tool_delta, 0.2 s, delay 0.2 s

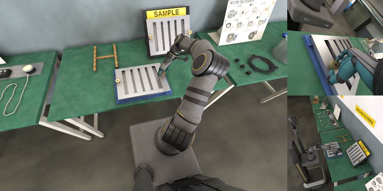R 129 560 490, 0 100 1, -81 0 -58, 19, tips 14 17 91, 14 62 91, 6 36 62. Base. Camera 602, 0 87 50, 100 0 0

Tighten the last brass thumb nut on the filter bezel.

R500501501500501439501t499500500i500500500m500500500 B500500500
